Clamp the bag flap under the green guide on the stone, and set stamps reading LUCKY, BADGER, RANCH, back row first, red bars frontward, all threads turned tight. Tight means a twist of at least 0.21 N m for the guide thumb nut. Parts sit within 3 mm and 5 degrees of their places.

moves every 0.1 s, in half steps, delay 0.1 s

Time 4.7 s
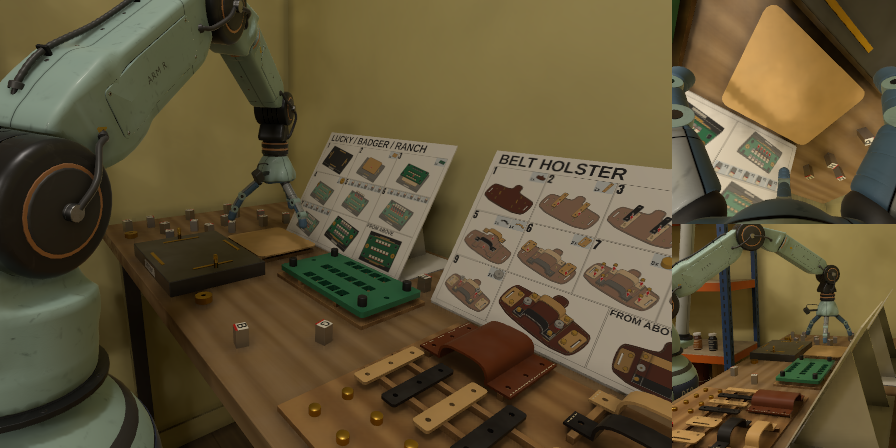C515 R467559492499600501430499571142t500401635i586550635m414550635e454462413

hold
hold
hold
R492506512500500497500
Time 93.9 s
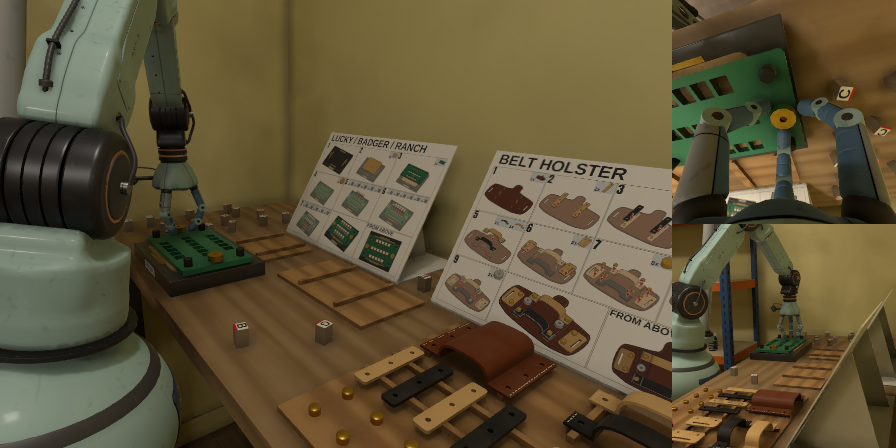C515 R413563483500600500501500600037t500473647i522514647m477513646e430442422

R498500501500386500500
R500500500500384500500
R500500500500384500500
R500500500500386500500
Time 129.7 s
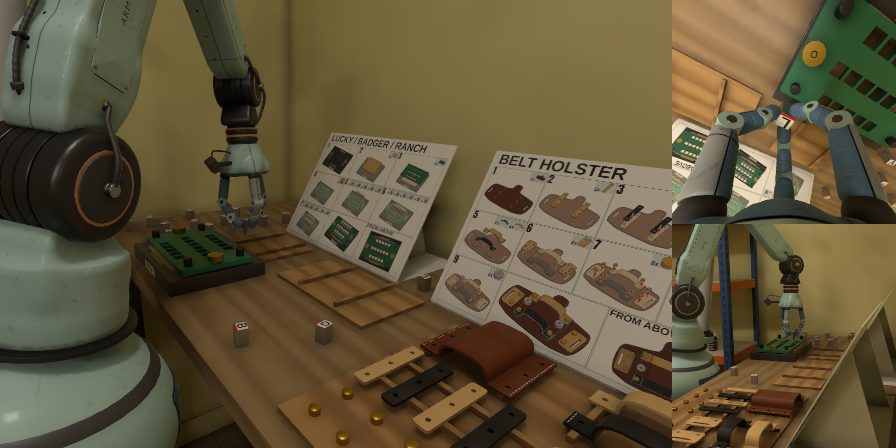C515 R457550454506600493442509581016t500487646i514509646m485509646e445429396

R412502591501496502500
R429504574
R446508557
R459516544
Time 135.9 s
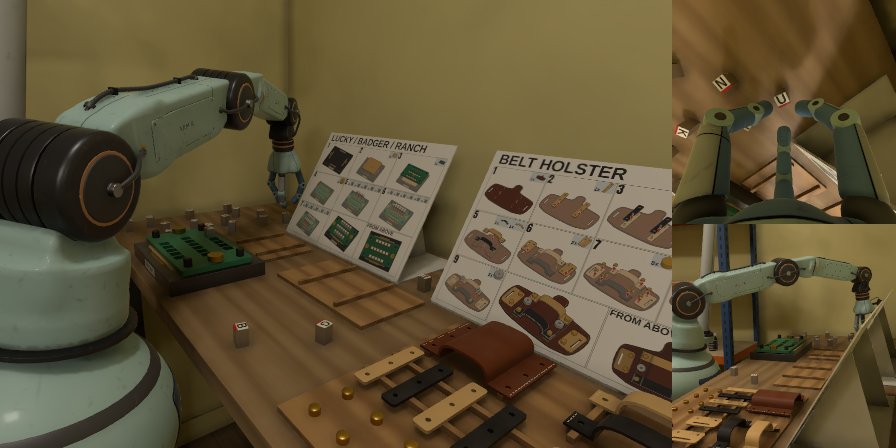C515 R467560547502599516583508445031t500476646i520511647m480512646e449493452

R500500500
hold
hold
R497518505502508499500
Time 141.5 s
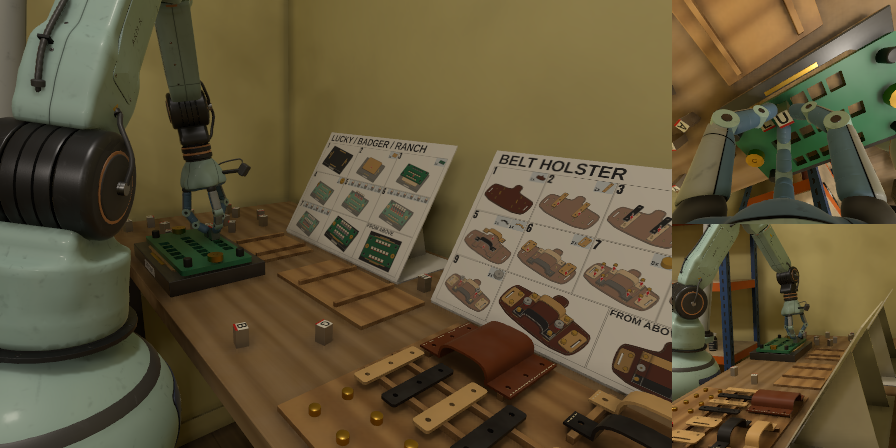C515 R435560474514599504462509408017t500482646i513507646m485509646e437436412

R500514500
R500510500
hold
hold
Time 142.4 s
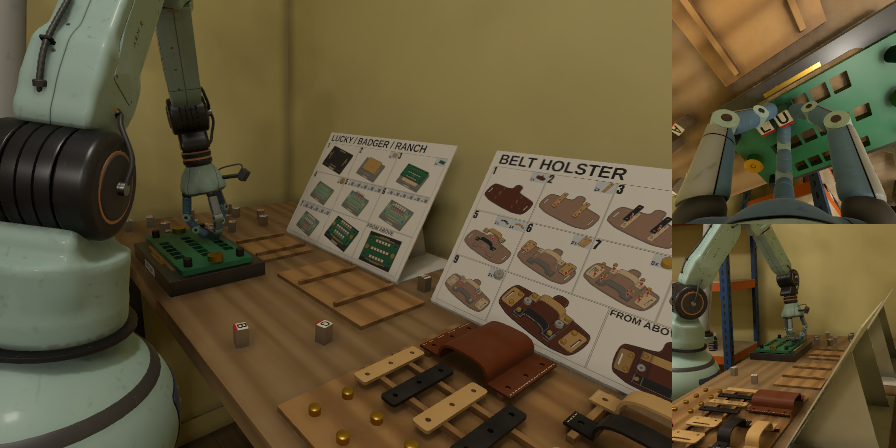C515 R435562474514599504462509408018t500482646i514507646m485509646e437437414

Rt500506498i497498499m506494497
Rt500502499i499499499m502498499
Rt500499500i501500500m499501500
Rt500498500i501501500m498501500
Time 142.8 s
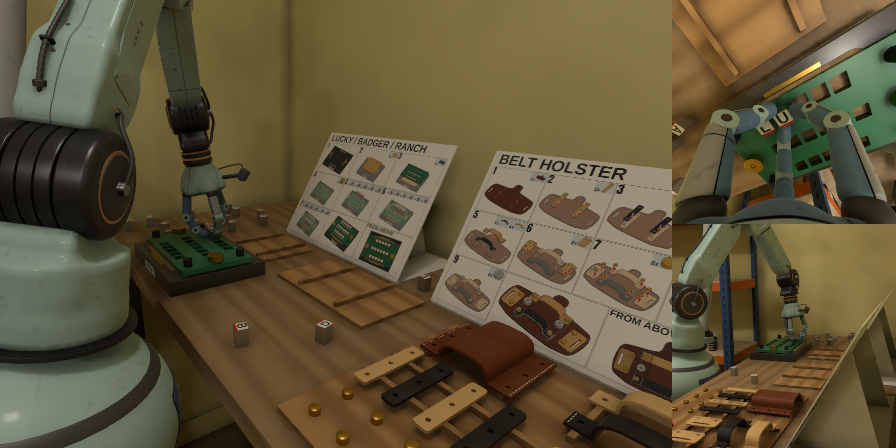C515 R435562474514599504462509408019t500481646i514507646m485509646e437437414

Ri501501500
hold
hold
hold
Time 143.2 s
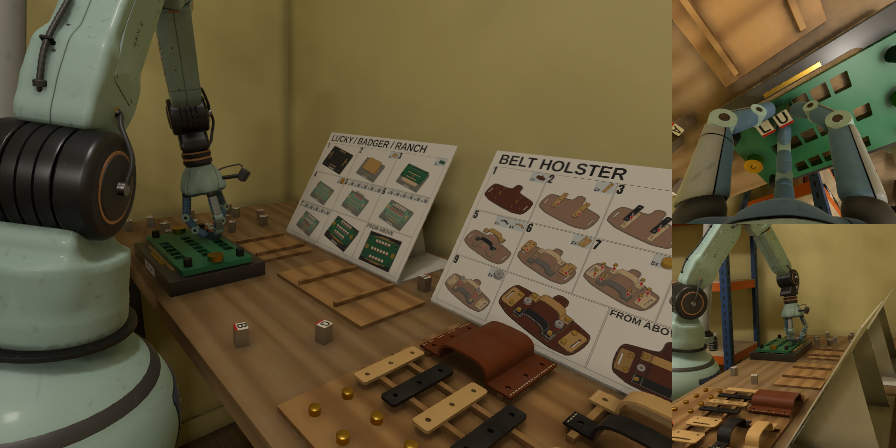C515 R435563474514599504462509408022t500480646i515508646m483510646e437437414

R497476500
R492454499500506500500t500498500i502501500m498501500
R483446504504534502500i503502500
R475450513509568505500i504503500
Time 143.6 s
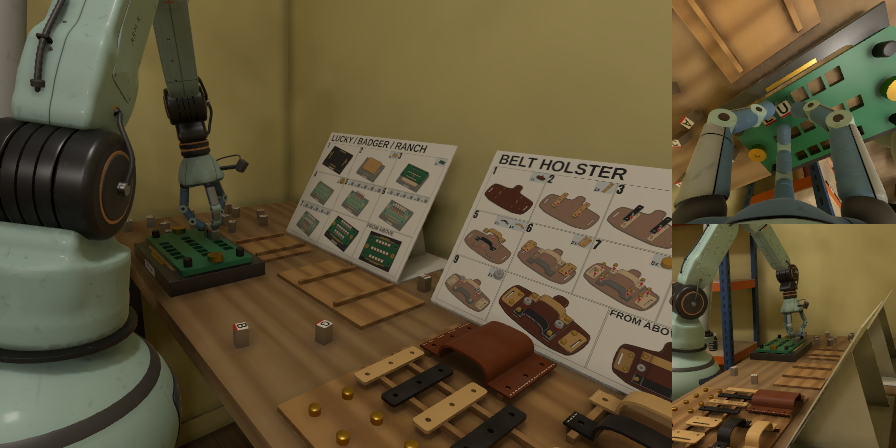C515 R434556474514599504457509410024t500479646i516509646m482510646e436435411

R471470521511590507500t500499500m498501500
R471490524511602507500t500499500
R469498525511608507500
R471500524512608505500i501501500
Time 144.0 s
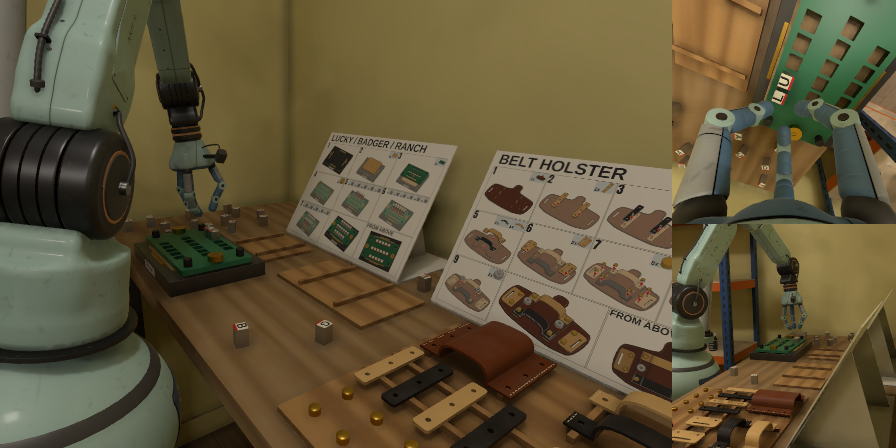C515 R427551479511599503409512460029t500477646i519511646m480511646e435434410

R469500523511608507500
R471500524511608507500
R471500524509608505500
R468502524508610506500
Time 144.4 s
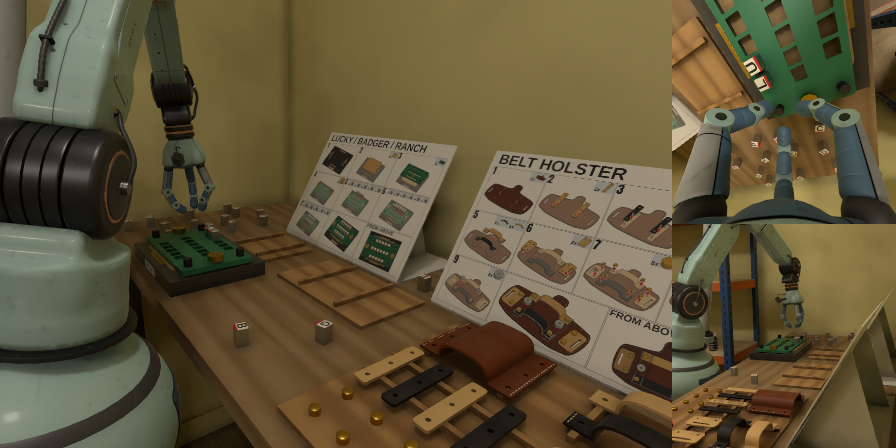C515 R421550484509600502409508540030t500477646i520512646m480511646e432437414

R469500525508610506500
R472500526508608506500
R472500523507606505500
R471500524505608506500
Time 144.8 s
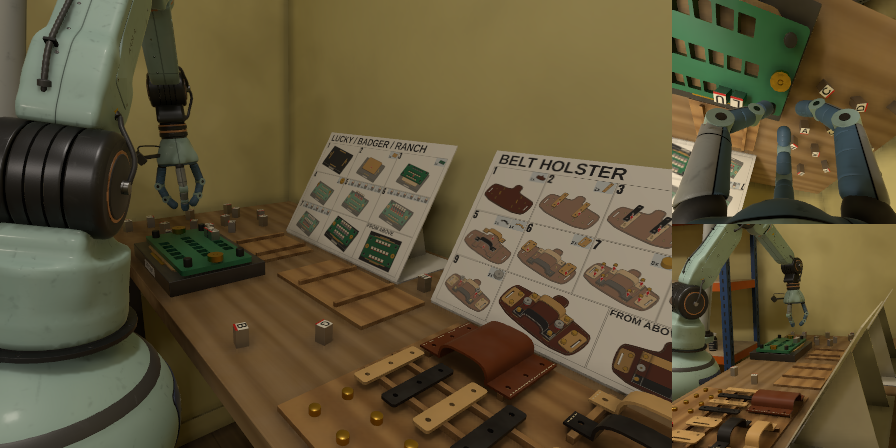C515 R414550490506600501468501595030t500477646i520512646m480511646e429440419

R471500524505608506500
R471502524504610505500
R471502524503608503500
R469504523503608503500
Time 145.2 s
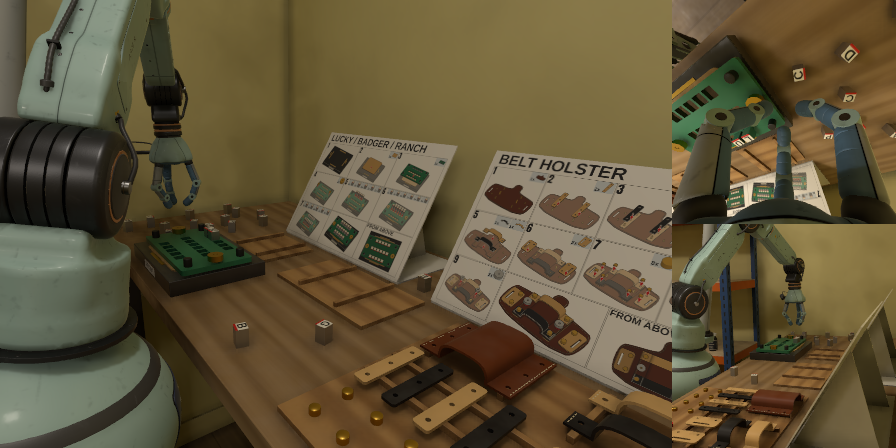C515 R407550495503600500548499588030t500477646i520512646m480511646e427443423

R471518521503602503500
R475534520501590504500
R485544513501556504500
R495544504501522502500
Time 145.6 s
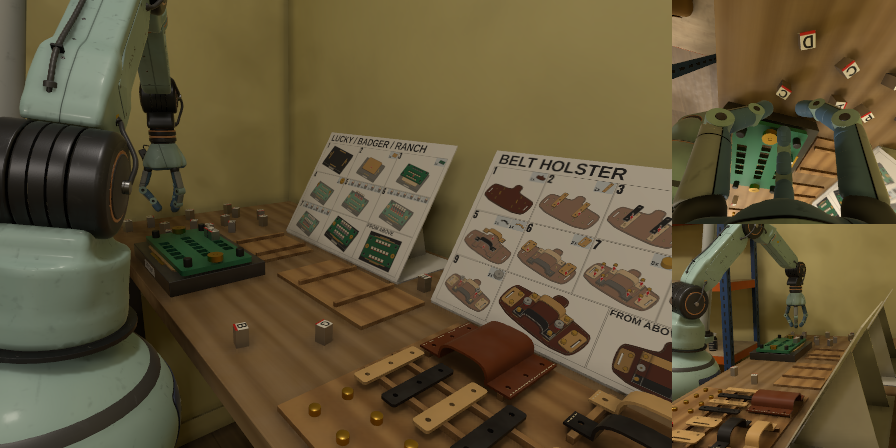C515 R401555500500600499594500535030t500477646i520512646m480511646e424448428

R502528499
hold
hold
hold
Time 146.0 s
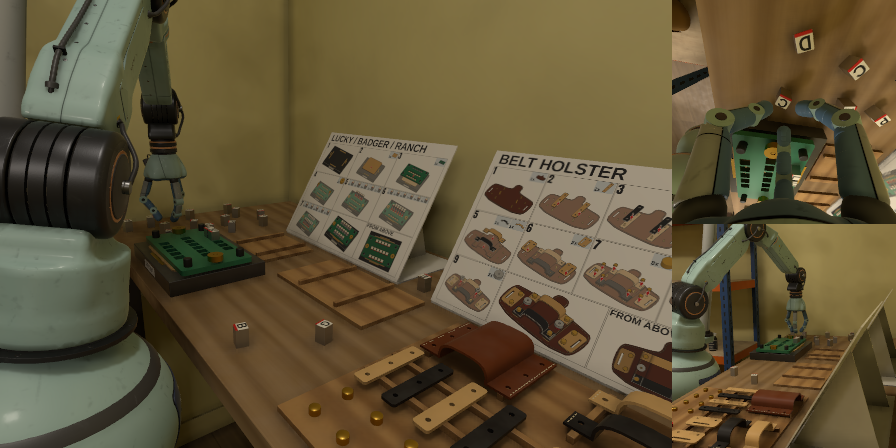C515 R401560500500600499595500531030t500477646i520512646m480511646e423451431

hold
R498520501
R497540500t500504500i497498500m503498500
R497546500
R497540500503500500500t500504500i497498500
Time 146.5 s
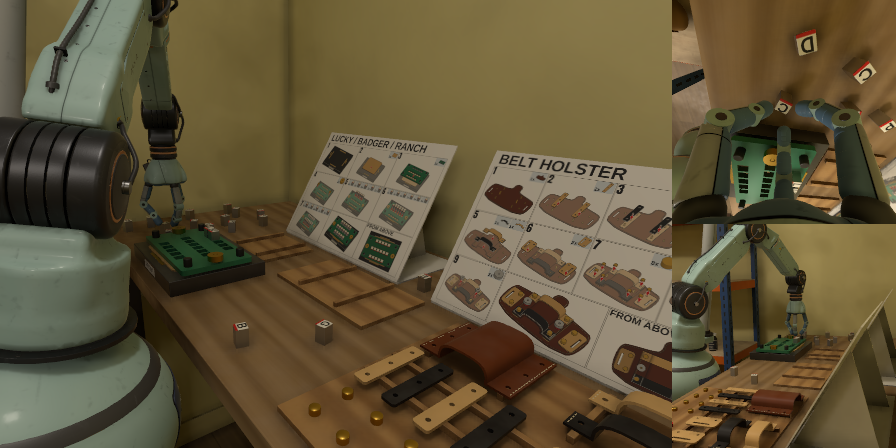C515 R401565500500600499595500531029t500478646i520512646m480511646e422453433

R499524498t500504500i496498500m503498500
Rt500504500i497498500m503498500
R500502500t500504500i496498500
Rt500504500i501500500m499501500
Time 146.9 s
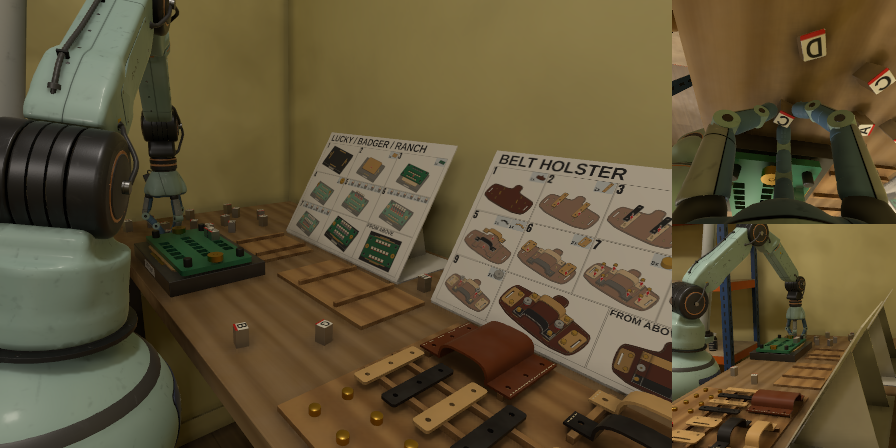C515 R400570500500600501595500531021t500483646i516510647m483509646e422455434

Rt500502499i497498498m503499499
Rt500504497i492496496m508496496
R500496500t500506496i488494494m513493494
R500476500
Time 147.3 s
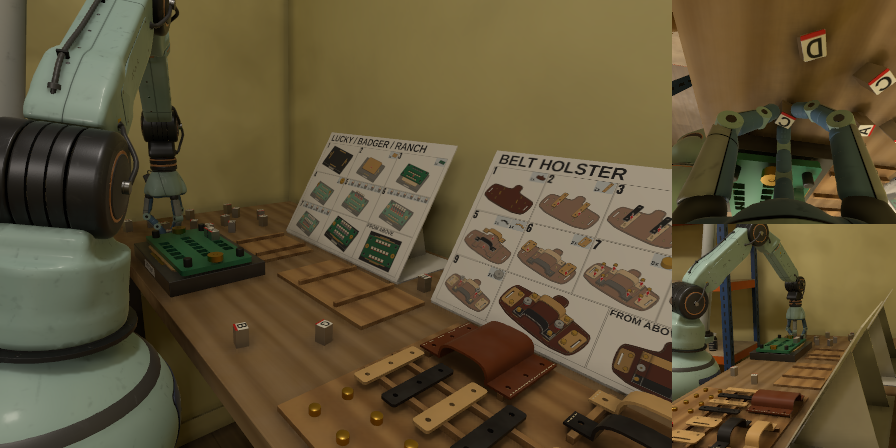C515 R400570500500600501595500531018t500486646i516509646m484509646e422455434

R502452499500498500500m511495495
R511424491500484500500i489496495
R526406481499466498500
R548426463499434498500t500505498
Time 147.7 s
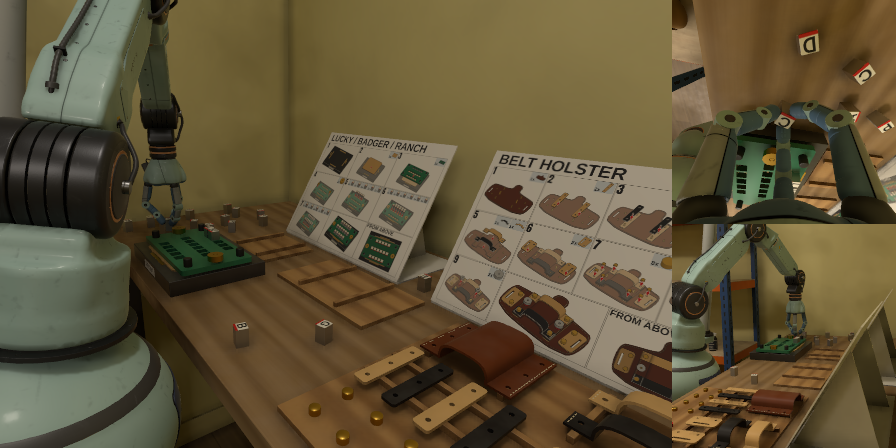C515 R401560499500600501593500536016t500486645i515508646m485508646e423450430

R566460448498408501500
R575484443498396501500
R577496442497392500500
R574500442499392498500
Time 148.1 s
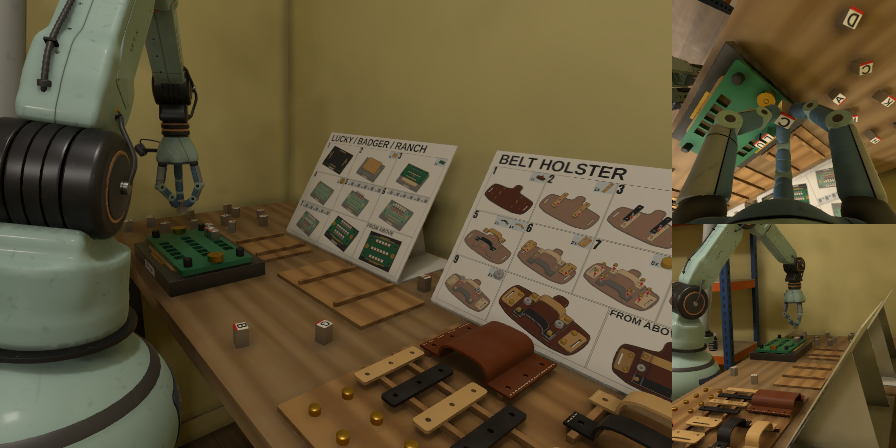C515 R415550489499600501554500584016t500486645i515508646m485508646e431439418

R574500442499392498500
R571502444499400498500i489497495m511496495
R567508450497406500500
R551518461499426498500
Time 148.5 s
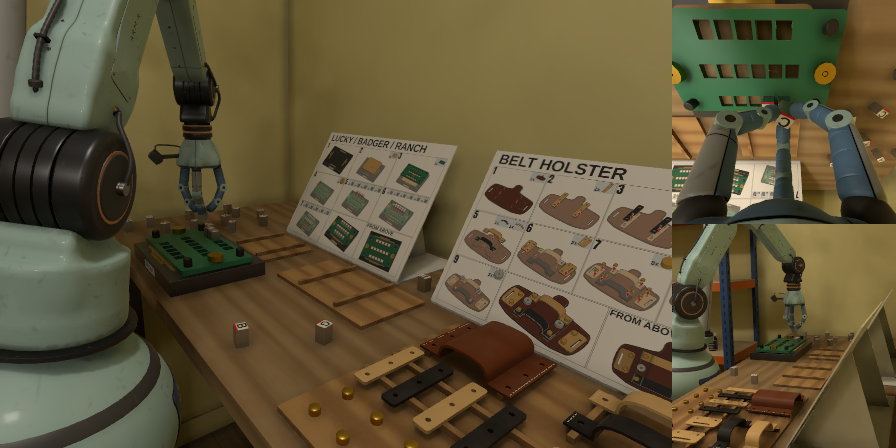C515 R431550476499600500477499597016t500486645i515508646m485508646e438434408

R532528473499448498500
R517536486499472498500
R506538498
R500524500
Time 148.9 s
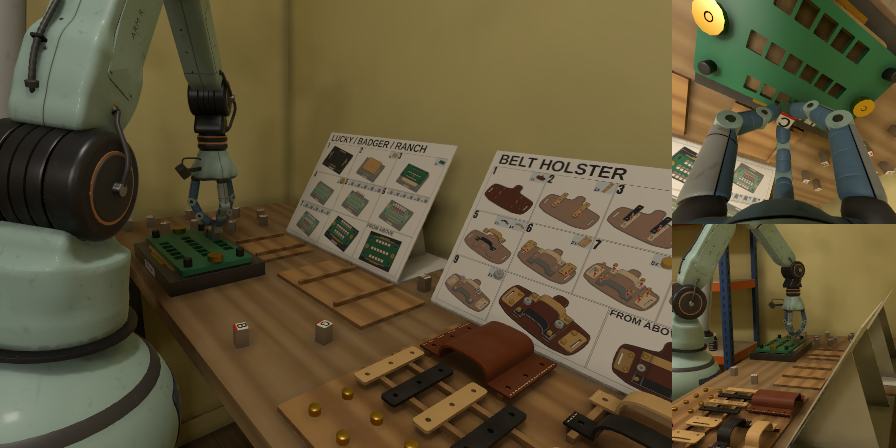C515 R439556470500600500440500580016t500486645i515508646m485508646e441433407

R500506500500500500500
hold
Ri488498495m512496495
hold
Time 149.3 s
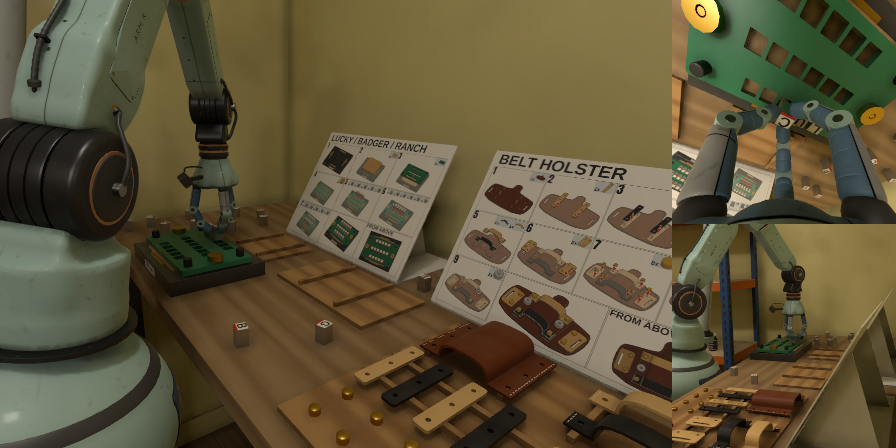C515 R439559470500600500440500580016t500486645i515508646m485508646e442435409

hold
R499504498500498500500t500504498m512496494
R499506498m513496494
R500510500500498500500
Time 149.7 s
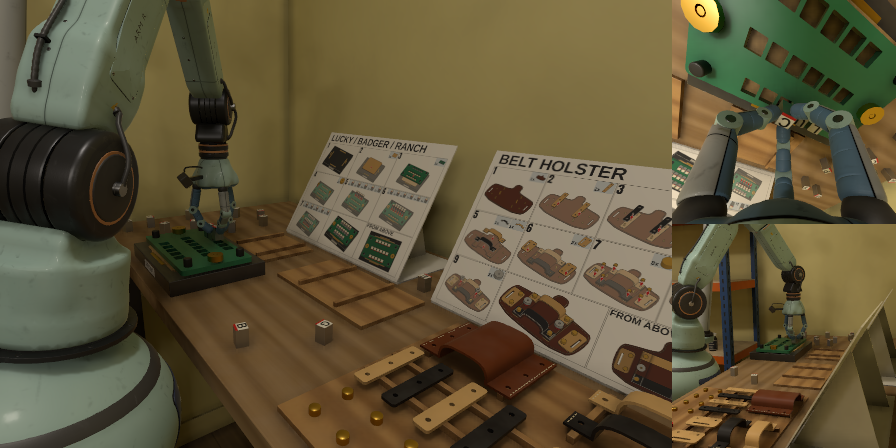C515 R439559470500600500439500579016t500487645i514509646m484508646e442435409

R500512500
R500514500m512497494
R500514500
hold
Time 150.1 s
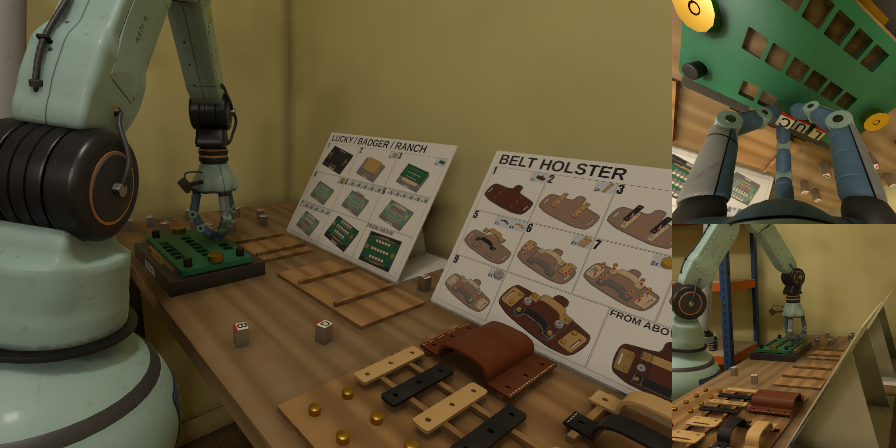C515 R439562469500600500439500579016t500487645i515509646m485508646e442436411

R500502500m513496494
hold
hold
hold
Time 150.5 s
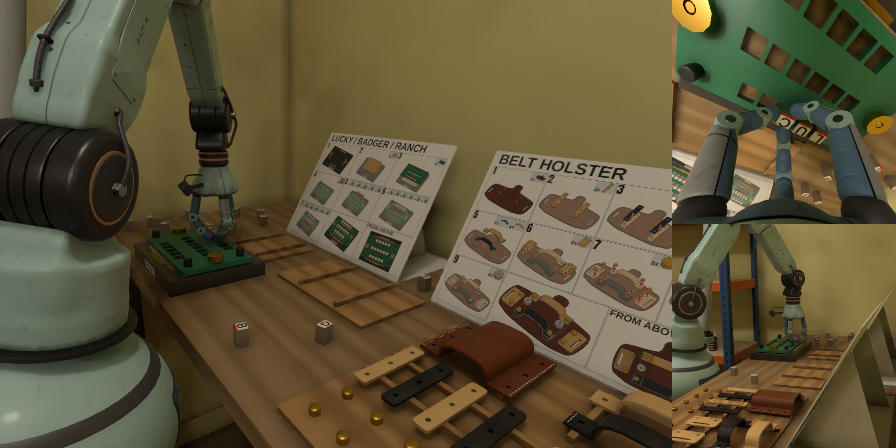C515 R439563469500600500439500579016t500487645i515509646m485508646e442436412

Rt500502500i494498498m506498498
Rt500501500i499500500m501500500
Rt500498500i502501500m498501500
Rt500497500
hold
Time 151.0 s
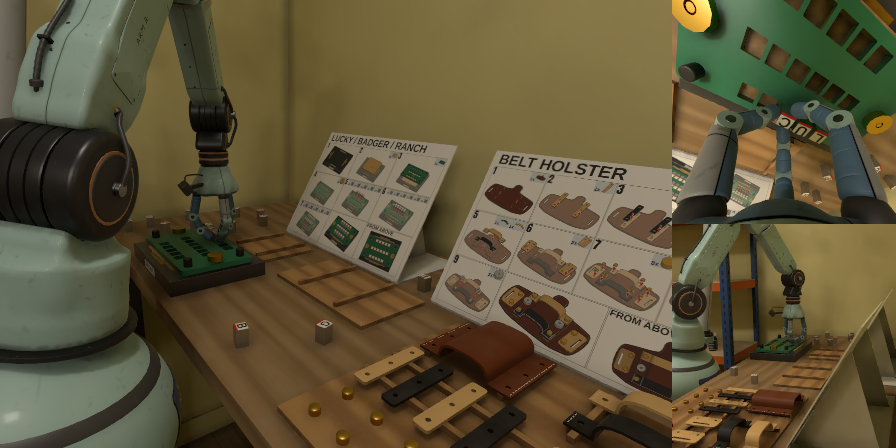C515 R439562469500600500439500579018t500486646i516509646m483509646e442436411

Rt500499500i501501500
hold
hold
Ri499500500
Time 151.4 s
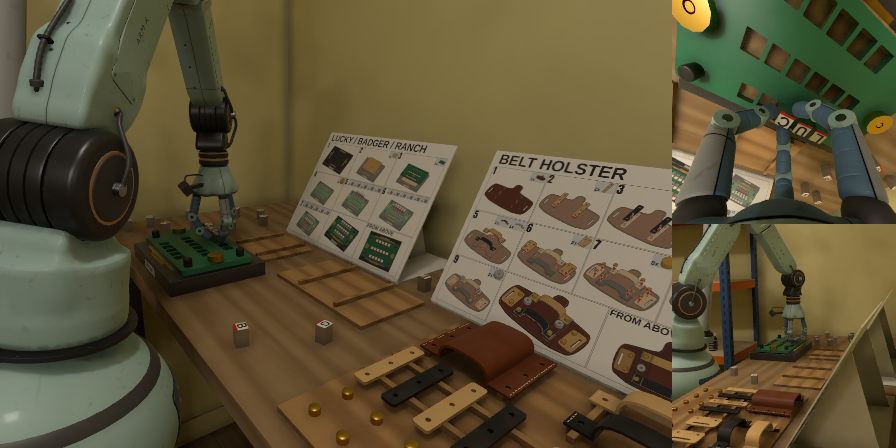C515 R439563469500600500439500579021t500483646i517510646m482509646e442436412

R500490500t500497500i499500500
R500472500t500496501i500500501m500501501
R497456515500508500500t500494501i503501501m498502501
R492446543500524500500
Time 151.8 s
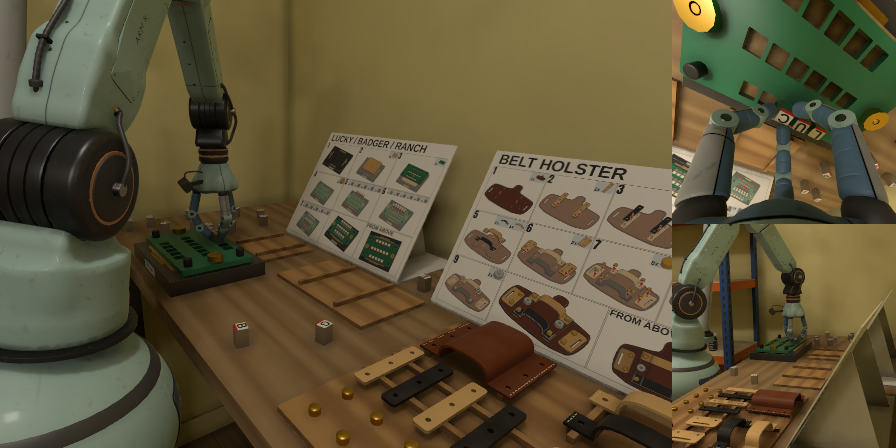C515 R439560469500600500439500579023t500481646i517510646m482509646e442435410

R484454575500542500500m498502500
R480476602500556500500i501501500
R477494617500564500500t500499500m499501500
R476500621502566499500
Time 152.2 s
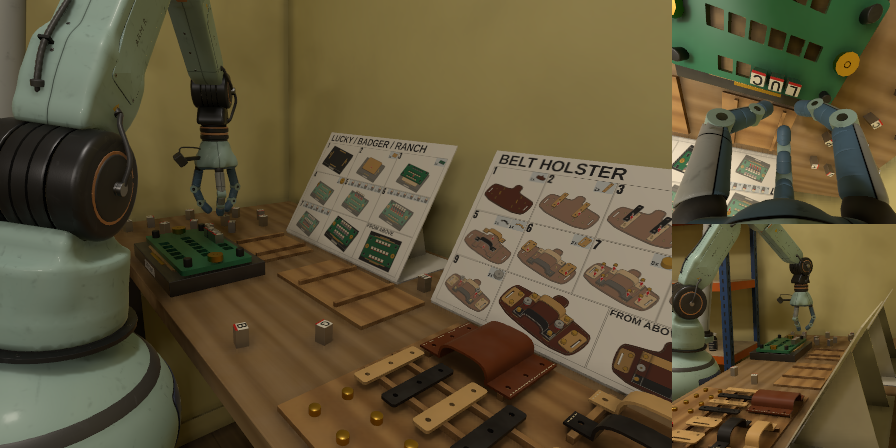C515 R436550485500600500464500593029t500477646i520511647m480511647e440438415

R474500620502566499500
R476500618503566500500
R476502618503566500500
R476504618503566500500
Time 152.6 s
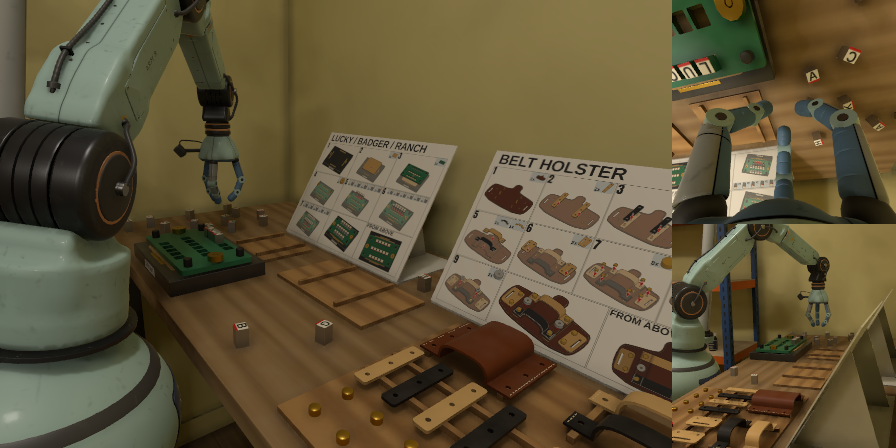C515 R430550511500600499514501599030t500477646i520512647m480512647e436453433

R477516610504560499500
R483534592503550497500
R488544561502534499500
R496544527503514500500
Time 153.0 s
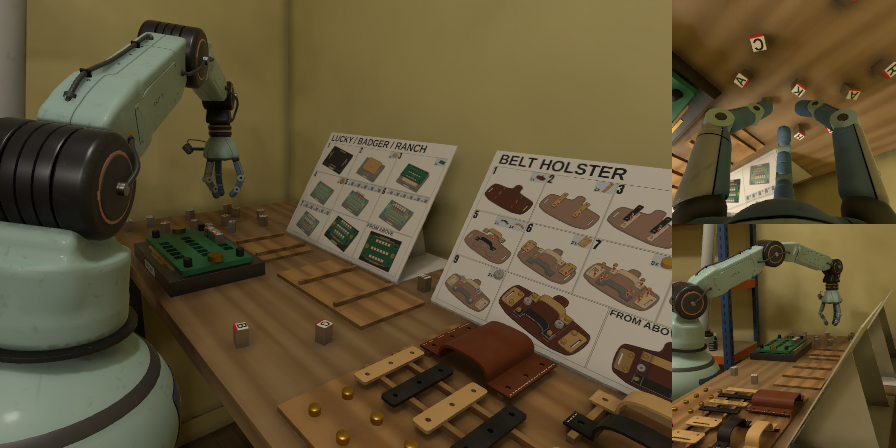C515 R425553535500600499556500583030t500477646i520512647m480512647e430479449

R501532507
R500514500
hold
R500500500500500500500
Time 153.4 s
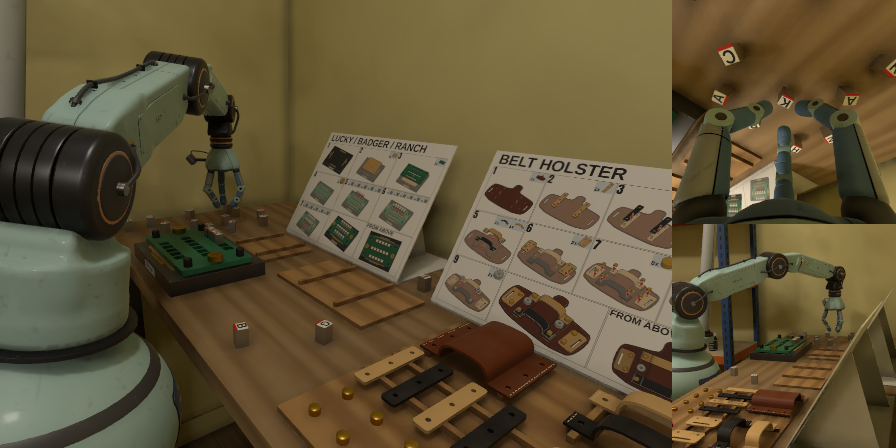C515 R425560538500600500561500579030t500477646i520512647m480512647e429487452

hold
hold
hold
R500520503
R500540503t500505500i495497500m504497500
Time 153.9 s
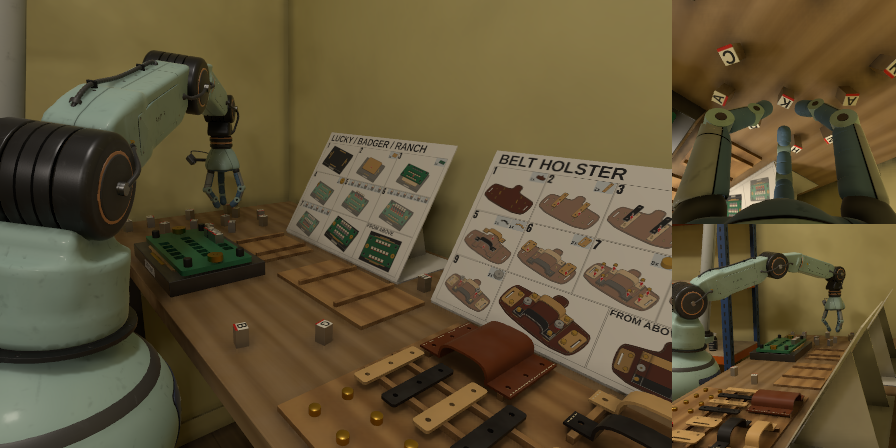C515 R425561538500600500561500579030t500477646i520512647m480512647e429486452

R498546501
R498542501501498502500t500505500i495497500m504497500
R498524501t500505500i495497499m505498500
R500508500t500505500i499500499m501500500
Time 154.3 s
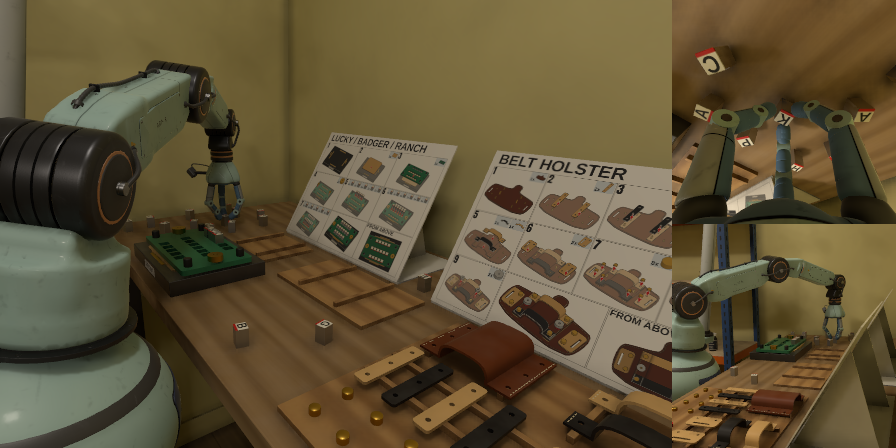C515 R425569539500600500561500580022t500481646i516509647m483509647e429490453

Rt500505500
Rt500501500i497499499m503499499
Rt500503498i492495497m508496497
Rt500505496i488493494m513493494
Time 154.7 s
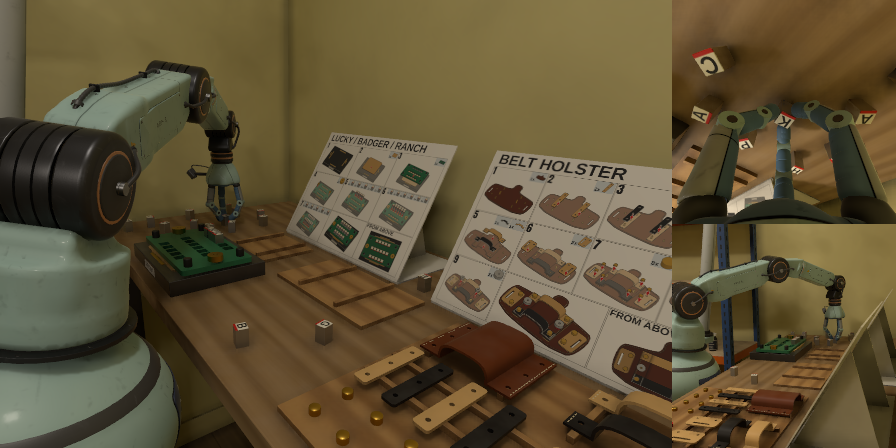C515 R424570539500600501560500580019t500485647i516509647m483509647e429490453

R500496500t500508496i487493493m514493493
R500478500i487494494m513494494
R500454497t500507497
R504424483500492500500
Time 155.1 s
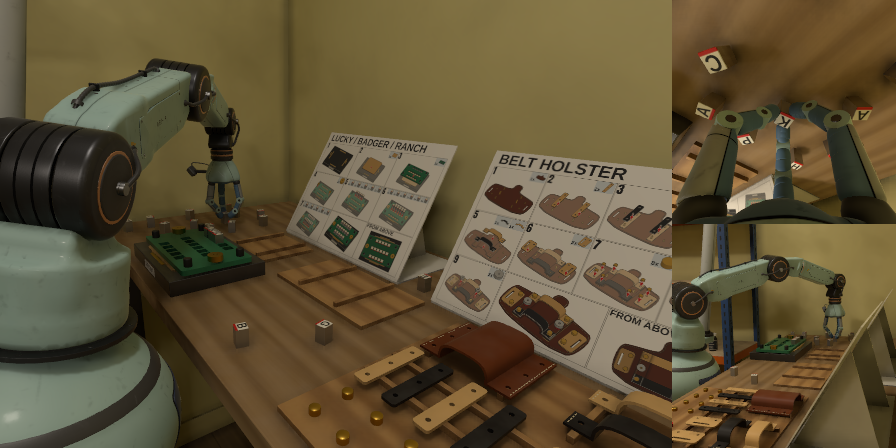C515 R425568539500600501560500580016t500486646i515507646m485508647e429490453

R509406464500480500500i487495494m513495494
R518424431500464500500
R524458400499450498500
R530480382497442500500
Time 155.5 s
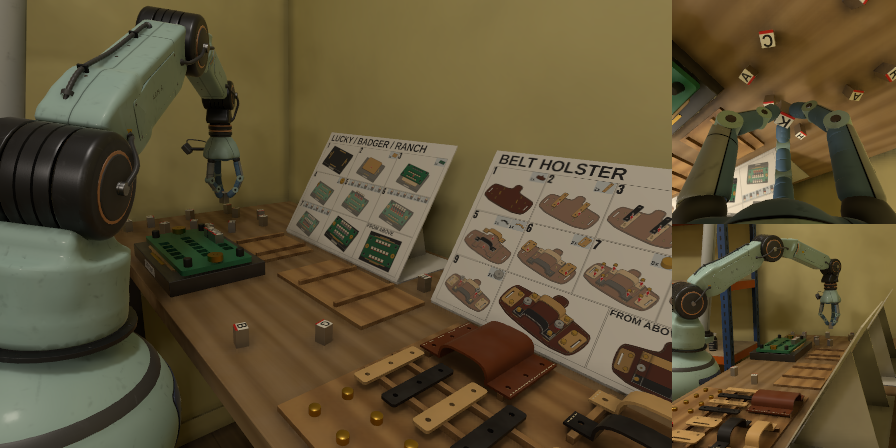C515 R427551527500600501543499590016t500486646i515507647m485508647e432470445

R532494375497436500500
R532500372498434501500
R531500371498436501500
R532500370497434500500
